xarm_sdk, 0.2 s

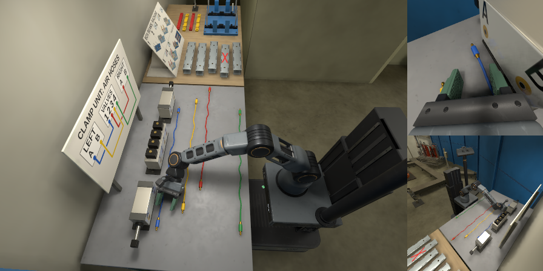R 649 175 28, 26 84 -47, 96 -29 0, 55. Base. Camera 467 439 924, 4 -57 -82, -100 -4 -2
arm.set_servo_cartesian([649.1, 175.1, 27.9, 179.7, -61.8, 73.2])
arm.set_gripper_position(493)
base.move(0.0, 0.0, 0.0)

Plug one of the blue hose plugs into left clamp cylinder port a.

arm.set_servo_cartesian([650.8, 176.7, 21.8, 179.7, -61.8, 73.1])
base.move(0.2, 0.0, 0.0)
